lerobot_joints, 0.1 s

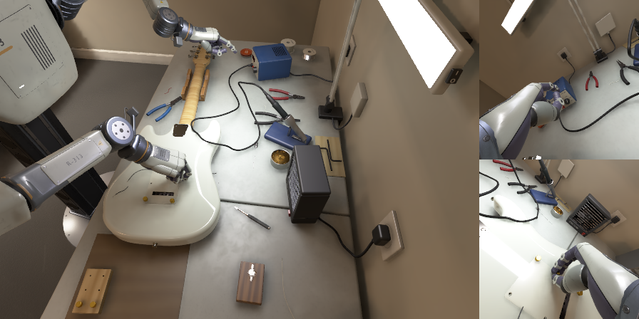R joints 86 35 -109 119 39 -60 81, 487 -49 80, -2 2 -100, 93 36 -1, 1, tips 15 39 124, 24 51 124, 6 58 125, -10 43 56, -22 41 51. L joints 41 99 -73 135 4 -63 106, 429 465 138, 32 20 -93, -79 -48 -37, 0, tips 33 -78 94, 29 -110 121, 5 -40 64, -10 -37 59, -22 -37 54. Torso joints 640. Base. Camera 791 -405 716, -19 58 -79, 95 31 0
{"right_j1.pos": 86.0, "right_j2.pos": 35.3, "right_j3.pos": -109.1, "right_j4.pos": 118.6, "right_j5.pos": 38.9, "right_j6.pos": -60.5, "right_j7.pos": 80.5, "right_grip.pos": 1, "right_thumb_x.pos": 15.4, "right_thumb_y.pos": 38.6, "right_thumb_z.pos": 123.7, "right_index_x.pos": 23.6, "right_index_y.pos": 51.2, "right_index_z.pos": 124.5, "right_middle_x.pos": 6.3, "right_middle_y.pos": 58.3, "right_middle_z.pos": 125.1, "right_ring_x.pos": -10.1, "right_ring_y.pos": 43.2, "right_ring_z.pos": 55.8, "right_little_x.pos": -21.8, "right_little_y.pos": 41.5, "right_little_z.pos": 51.1, "left_j1.pos": 40.7, "left_j2.pos": 98.6, "left_j3.pos": -72.6, "left_j4.pos": 135.0, "left_j5.pos": 4.5, "left_j6.pos": -63.4, "left_j7.pos": 106.4, "left_grip.pos": 0, "left_thumb_x.pos": 33.0, "left_thumb_y.pos": -78.1, "left_thumb_z.pos": 94.5, "left_index_x.pos": 29.2, "left_index_y.pos": -110.4, "left_index_z.pos": 121.0, "left_middle_x.pos": 5.3, "left_middle_y.pos": -40.4, "left_middle_z.pos": 64.0, "left_ring_x.pos": -10.0, "left_ring_y.pos": -37.3, "left_ring_z.pos": 59.0, "left_little_x.pos": -21.9, "left_little_y.pos": -37.2, "left_little_z.pos": 54.0, "t1.pos": 640.2, "forward.pos": 0.0, "left.pos": 0.0, "turn_left.pos": 0.0}

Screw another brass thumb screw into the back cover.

{"right_j1.pos": 82.2, "right_j2.pos": 26.5, "right_j3.pos": -104.6, "right_j4.pos": 116.2, "right_j5.pos": 39.3, "right_j6.pos": -87.0, "right_j7.pos": 108.1, "right_grip.pos": 0, "right_thumb_x.pos": 14.4, "right_thumb_y.pos": 48.9, "right_thumb_z.pos": 120.1, "right_index_x.pos": 22.3, "right_index_y.pos": 48.3, "right_index_z.pos": 122.6, "right_middle_x.pos": 5.7, "right_middle_y.pos": 52.0, "right_middle_z.pos": 121.8, "right_ring_x.pos": -10.2, "right_ring_y.pos": 43.5, "right_ring_z.pos": 55.6, "right_little_x.pos": -21.1, "right_little_y.pos": 40.6, "right_little_z.pos": 51.7, "left_j1.pos": 40.9, "left_j2.pos": 98.5, "left_j3.pos": -72.3, "left_j4.pos": 135.1, "left_j5.pos": 4.9, "left_j6.pos": -63.6, "left_j7.pos": 106.0, "left_grip.pos": 0, "left_thumb_x.pos": 33.2, "left_thumb_y.pos": -78.3, "left_thumb_z.pos": 94.8, "left_index_x.pos": 29.1, "left_index_y.pos": -110.7, "left_index_z.pos": 120.7, "left_middle_x.pos": 5.3, "left_middle_y.pos": -40.4, "left_middle_z.pos": 63.9, "left_ring_x.pos": -10.1, "left_ring_y.pos": -37.4, "left_ring_z.pos": 58.8, "left_little_x.pos": -21.7, "left_little_y.pos": -37.0, "left_little_z.pos": 54.4, "t1.pos": 638.8, "forward.pos": 0.0, "left.pos": -0.2, "turn_left.pos": 0.0}
